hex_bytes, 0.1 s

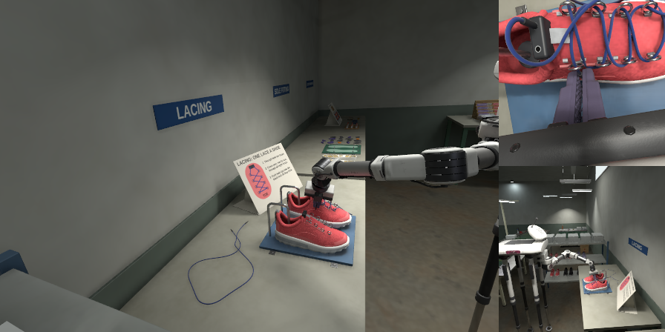R 247 526 978, 0 89 46, 94 15 -31, 4. Base. Camera 639, -3 32 95, 100 9 0

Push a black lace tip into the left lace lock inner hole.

7EB7FA7D4800800800FFF800800800
